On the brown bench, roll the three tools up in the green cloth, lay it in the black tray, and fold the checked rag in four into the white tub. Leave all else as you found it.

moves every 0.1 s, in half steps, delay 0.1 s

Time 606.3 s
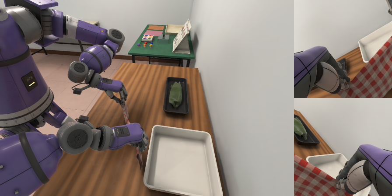C541 R491604311528595512588469536000t515536625i521549625m505550626r487547622e401553247 L469604364530595501405530496000t515460625i522450626m503453626r487453622e454558434

hold
hold
hold
hold
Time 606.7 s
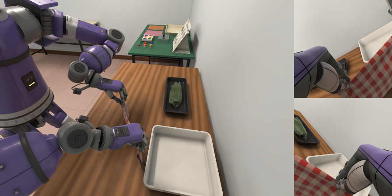C541 R491604311528595512588469536000t515536625i521549625m505550626r487547622e401553247 L469604364530595501405530496000t515460625i522450626m503453626r487453622e454558434

hold
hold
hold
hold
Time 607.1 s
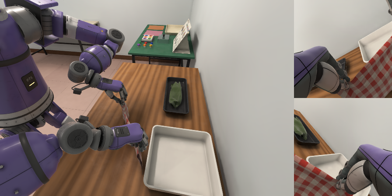C541 R491604311528595512588469536000t515536625i521549625m505550626r487547622e401553247 L469604364530595501405530496000t515460625i522450626m503453626r487453622e454558434

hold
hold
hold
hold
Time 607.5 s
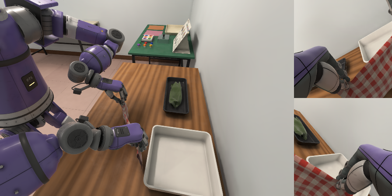C541 R491604311528595512588469536000t515536625i521549625m505550626r487547622e401553247 L469604364530595501405530496000t515460625i522450626m503453626r487453622e454558434

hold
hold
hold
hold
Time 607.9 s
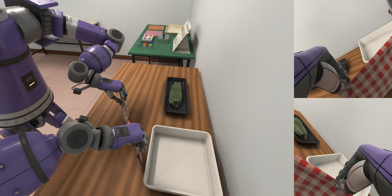C541 R491604311528595512588469536000t515536625i521549625m505550626r487547622e401553247 L469604364530595501405530496000t515460625i522450626m503453626r487453622e454558434

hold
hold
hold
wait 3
R493510498498500501500 L493510498
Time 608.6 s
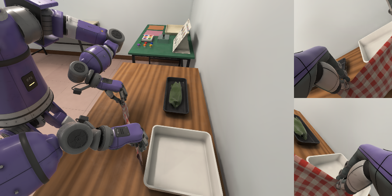C541 R491604311528595512588469536000t515536625i521549625m505550626r487547622e401553247 L469604364530595501405530496000t515460625i522450626m503453626r487453622e454558434

R484524494 L484524494
R470540488499500502500 L470540490501500502500
R460550482499500504500 L458550484501500504500e490534472
R450556478497500505500 L449556479500500506500e489540466
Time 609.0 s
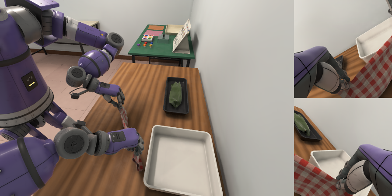C541 R486611310527596511588471537000t515536625i521549625m505550626r487547622e398555246 L464611363529596502404529496000t515460625i522450626m503453626r487453622e453562432

R446552477497500505500 L446552477500500506500e484542465
R442552477498500507500 L442552479500500506500e480546464
R444550476498500507500 L442550477500500506500e478544465
R444552476498500507500 L442550477500500508500e460558476
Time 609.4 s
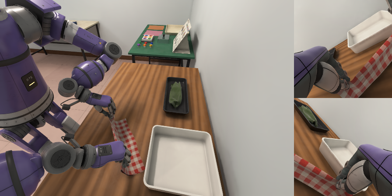C541 R474622304523597509590475537000t515536625i521549625m505550626r487547622e389556244 L452623358525597501403525495000t515460625i522450626m503453626r487453622e449571424

R444548476498500507500 L444548476500500506500e437576490
R442542479498500507500 L442544479500500506500e425578498
R442538477497500505500 L442538479500500506500e428568493
R446528477497498505500 L446528477500500506500e431554492
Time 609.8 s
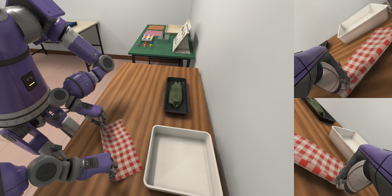C541 R461633299518598508591480537000t515536625i521549625m505550626r487547622e381557242 L439633352520598501402520495000t515460625i522449626m503452626r487453622e437586419

R448524477498500507500 L446524477e433546489
R448520477497500505500 L447518479499502504500e435540489
R451516480497500505500 L451516480499502504500e441534489
R460512484 L460512484499500504500e454524490
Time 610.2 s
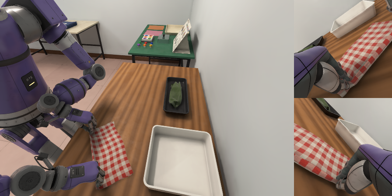C541 R449638294514599506591485538000t515536625i521549625m505550626r487547622e374554240 L427638347516599501401516496000t515460625i522449626m503452626r487453622e423597417

R472508487 L472508489e469514492
R483506492 L486504495e482508497
L496500499
R502498499501500502500 L500500500
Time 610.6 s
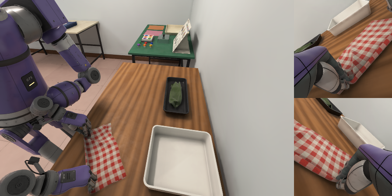C541 R444639292513599506591485538000t515536625i521549625m505550626r487547622e369552240 L422639345514599501401514495000t515460625i522449626m503452626r487453622e415601415

hold
hold
R498502499t505541479 L498500501t506459477i496524488r500499500
R493500498t503527488i499489495m500498497r499508501 L493500498t503473487i498511494m501502497r499491501
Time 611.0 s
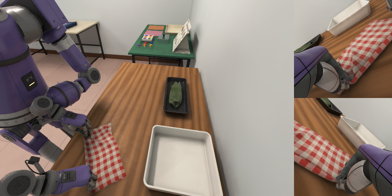C541 R444639292513599506592486538000t515536625i521549625m505550626r487547622e370551239 L422639345514599500401514495000t515460625i522449626m503452626r487453622e415601414

R484498494t500498498i500515502m499518500r499521502 L484498494t501504498i499484501m500485500r498477502e472510497
R477492492t500476500i500532501m499530501r500531501 L477492492501502502500t500526500i500471500m500469500r499469501e456516500
R484476494498500501500t500470500i499533500m500526500r501527499 L482482495501504502500t499533500i499469499m501472500r500477499e466512503
R493464498499500502500t500475501i499520498m500517499r502515498 L495484497500504500500t499527501i499480499m501483500r502489498e484504502
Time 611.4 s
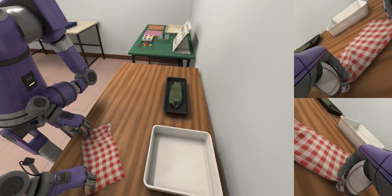C541 R440638290512599505592486538028t515527624i522569627m504571626r486571624e368549239 L418638344513599501401513497025t516471624i522430626m503432626r486428624e410603414

R500474500t500491500i499508499m500507499r501507498 L502492499t500511499i499493499m500491499r501492498
Rt500499500 Lt500502500r501495499
Ri500501500
Lm500499500
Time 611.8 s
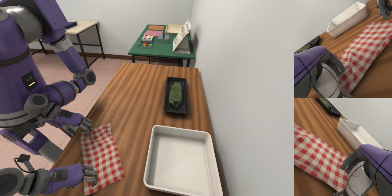C541 R440633290512599505592487538056t515511624i521583626m504582625r488582621e367545238 L418636343513599500401513498056t515489624i521418625m504418625r487418621e408603414

hold
R499496502500502500500 L504494501501504502500
R499490504500504500500 L511486503499510504500e502498516
R496484507499508502500 L522476504499516504500e504496528
R493480512499514504500 L531472506500522506500e507494533
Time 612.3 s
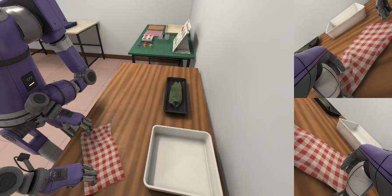C541 R440632291512599505592487537056t515511624i521582625m504582625r488583621e367545238 L419635344512599500401512501056t515489625i521418625m504418625r488418621e408603416

R487484522501522504500 L542476509499528504500e517488547
R481494530503528503500 L551486511497532503500
R477496537502534501500 L559492511496534501500
R477498537504536501500 L561496510494534502500
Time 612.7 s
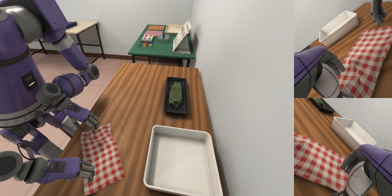C541 R437629295509599504597490522056t515511624i521582625m504582625r488583621e366546238 L428630345508600497403509521056t515489625i521418625m504418625r488418621e412600426

R477498537504536501500 L558498509494536502500
R479500537504536501500 L556498507496536501500
R484502533502532501500e514554521 L548498501497534503500e547452541
R488502530503532503500 L540500495497536503500e546454531
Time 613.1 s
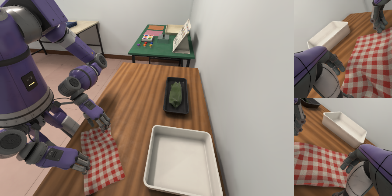C541 R432629303510599504599490494056t515511624i521582625m504582625r488583621e367556241 L440629347506600492412509547056t515489625i521418625m504418625r488418621e423591438

R495500526503532503500 L529502486499536502500
R498502523503530503500 L521504480501536504500
R503502520501528502500 L516502475501536504500
R505504519501528502500 L513502472501536504500
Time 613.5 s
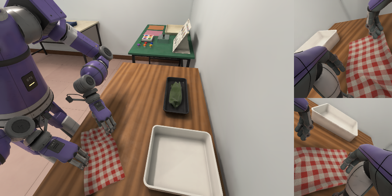C541 R430629309509599505595493470056t515511624i521582625m504582625r488583621e370568247 L447630344501600491428507569056t515489625i521418625m504418625r488418621e432582442

R505504519503528503500 L511502472501536502500
R505504519503530503500 L511502472501536502500
R505504519501528502500 L511504472501536504500
R506504521501528502500 L510502470501536504500e543462469
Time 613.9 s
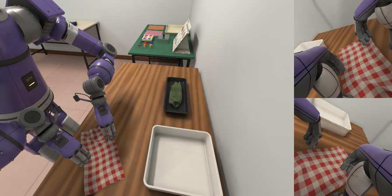C541 R431630314508600505586495450056t515511624i521582625m504582625r488583621e373580255 L450630338497600492449505586056t515489625i521418625m504418625r488418621e440577439

R505504519502528501500 L511502472502534501500
R503504520502528501500e518536543 L511504472502536501500
R503506518502524501500 L510506476503532503500
R504508513502520501500 L509506481502524501500
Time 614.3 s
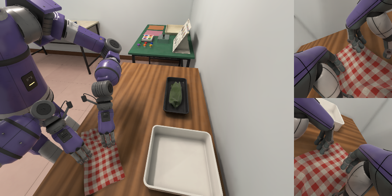C541 R432631318508600504573497432056t515511624i521582625m504582625r488583621e376589265 L452631332493600495475503597056t515489625i521418625m504418625r488418621e449569431

R502516508502514499500 L505514486500516500500
R501522504500506500500 L500522494
R501516502 L499518498500502500500
hold
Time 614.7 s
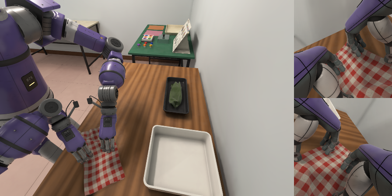C541 R433634320508600505565498424056t515511624i521582625m504582625r488583621e377593271 L453634329492600497487502599056t515489625i521418625m504418625r488418621e452567426

hold
hold
R502508499t500505500i500495500m500495500r500495500 L501506502t500495500i500505500m500505500r500505500
R502516499 L502514501
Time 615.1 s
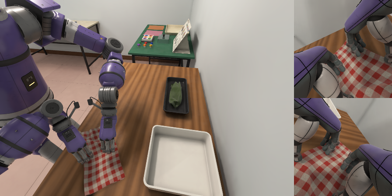C541 R433635320508600505566498425056t515511624i521582625m504582625r488583621e377593271 L453635329492600497488502599056t515489625i521418625m504418625r488418621e452567426

R502524501t500505500i500495500m500495500r500495500 L502524501t500495500i500505500m500505500r500505500
R502526501t500504500i500495500m500495500r500495500 L502528499t500496500i500505500m500505500r500505500
R502524499t500504500i500495500m500495500r500495500 L502524499t500496500i500505500m500505500r500505500
R500518500t500504500i500495500m500495500r500495500 L500518500t500496500i500505500m500505500r500505500
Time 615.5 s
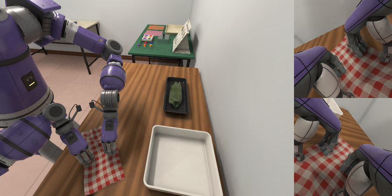C541 R433639320508600504566498425045t515516624i521576625m504576625r488577621e376593271 L454639329492600497488502599045t515484625i521423625m504424625r488423621e451569425

R500510500t500504500i500495500m500495500r500495500 L501510502t500496500i500504500m500505500r500505500
Rt500504500i500495500m500495500r500496500 L501508502t500495500i500504500m500505500r500505500
Rt500505500i500495500m500495500r500496500 Lt500495500i500504500m500505500r500505500
Rt500505500i500495500m500495500r500496500 Lt500494500i500504500m500505500r500505500
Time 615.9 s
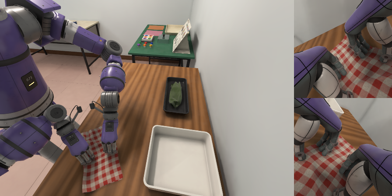C541 R433641320508600505566498425034t515520625i521569625m504570625r488570621e375593272 L454641329492600497488502599036t515482625i521430625m504431625r488431621e450569425

Rt500505500i500495500m500495500r500496500 Li500504500m500505500r500505500
Rt500506500i500495500m500495500r500496500 Lt500494499i500504500m500505500r500505500
Rt500506500i500495500m500495500r500496500 Lt500493499i500504500m500505500r500505500
Rt500506500i500495500m500495500r500496500 Li500504500m500505500r500505500
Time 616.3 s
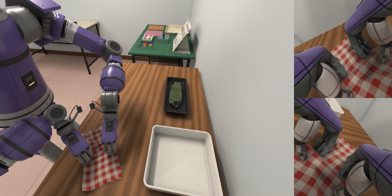C541 R433641320508600505566498425024t515525625i521563626m504565625r488565621e375593272 L454641329492600498488502599027t515478624i521435625m504436625r488437621e450569425

Rt500506500i500494500m500495500r500496500 Lt500495500i500504500m500505500r500505500
Rt499507499i500494499m500495500r500496500 Lt500496500i500505500m500504500r500505500
Rt499507499i500494499m500495500r500496500 Lt500496500i500505500m500504500r500505500
Rt499506499i500494499m500495500r499496500 Lt500496500i500505500m500504500r500505500
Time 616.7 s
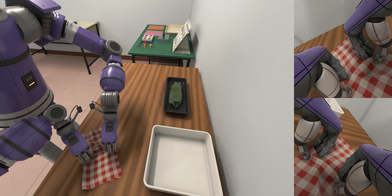C541 R434641320508600505566498425013t515531625i521557625m504559625r488560621e375593271 L454641329492600497488502599017t515473624i521440625m504441625r488443622e450570425

Rt500505500i500496500m500496500r499496500 Lt500495500i500505500m500504500r500505500
Rt500505500i500496500m500496500r500496500 Lt500495500i500505500m500504500r500505500
Rt500505500i500496500m500496500r500496500 Lt500495500i500505500m500504500r500505500
Rt500507499i500495499m500495500r500496500 Lt500495500i500506499m500504500r500505500
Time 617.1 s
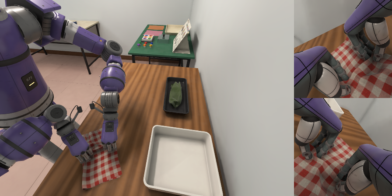C541 R434641320508600505566498425005t515534625i521553626m504555625r487555621e376593271 L454641329492600497488502599008t515468624i521446626m504445625r488449622e450570425

Rt500508499i500494499m500495500r500496500 Lt500495500i500506499m500504500
Rt500510497i499495498m500498499r500494500 Lt500499500i500506499m500504500
Rt502525490i498486494m500493496r500494500 Lm500505500
Rt504539481i497478490m501488494 Li500505498m500505500
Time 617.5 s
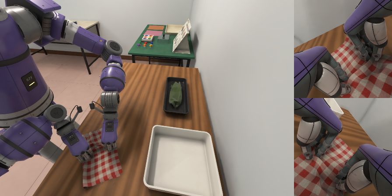C541 R434641320508600505566498425002t516536625i522551626m504554626r487551622e376593271 L454641329492600497488502599004t515468625i521448626m504448625r488453622e450570425

Rt505541477i497475487m501487493 Lt501487497i500507498m500502499
Lt503471490i499514494m500505496
Lt505458480i497521489m500509494
Lt505458478i497524488m501511494
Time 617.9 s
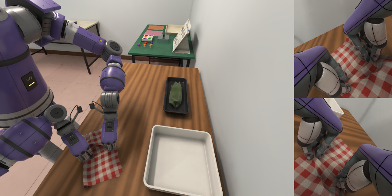C541 R434641320509600505566498425000t516539624i521551626m504553625r487547622e376593272 L454641329492600497488502599000t516465625i521451625m504450625r488453622e450570425

Li497524487
Lt505459478
Lm500511494
hold
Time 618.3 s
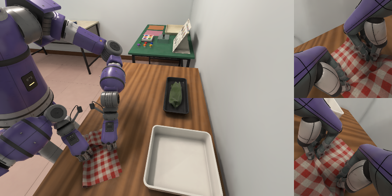C541 R434641320508600505566498425000t516540624i521551626m503553625r487547622e376593272 L454641329492600497488502599000t516464624i521451625m506451625r488453622e450570425

hold
hold
R498494501498500501500 L503494503498500501500
R500478500496500499500e510498499 L505478503
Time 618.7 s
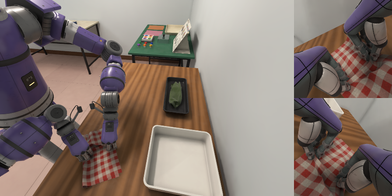C541 R434641320508600505566498425000t516540624i521551626m503553625r487547622e376593272 L454641329492600497488502599000t517464624i521451625m508451625r488453622e450570425

R504454499495500495500e518496499 L509454502494500500500
R506438498493500496500m501490495 L510436499491500498500
R504448501495500497500 L508446500491500498500
R504464499497500497500 L506462500
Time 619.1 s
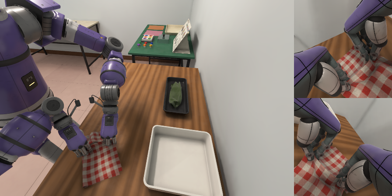C541 R435630320511599501565493425000t515541624i521552626m503550624r487547622e379593272 L455631329493599492488507599000t517464624i521451625m508451625r488453622e451566428

R502482499 L504480501498500501500e506484507
hold
R499500498498500501500
hold
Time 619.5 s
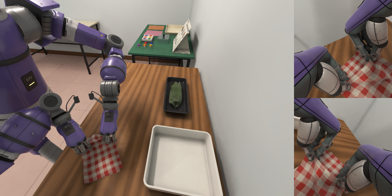C541 R436627320513599500565491425000t515541624i521552626m503550624r487547622e380593273 L456627329492599490488509599000t517464624i521451625m508451625r488453622e452564430

R498502501
hold
R500500500 L502498501
R508492498499496498500 L509490502498496499500
R519480495497492497500 L519478503496492499500
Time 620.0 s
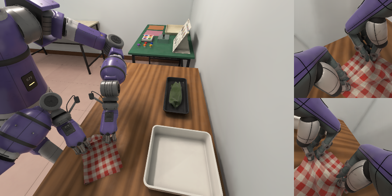C541 R436627320513599499565491425000t515541624i521552626m503550624r487547622e380594273 L456627329492599490488509599000t517464624i521451625m508451625r488453622e452564430

R537460492495486495500 L534460503494486500500
R555440487492480494500e546476479 L549440503489480499500
R567428486491474490500e553466473 L560428506487474497500
R573426488491472488500e550462472 L564428507486472495500
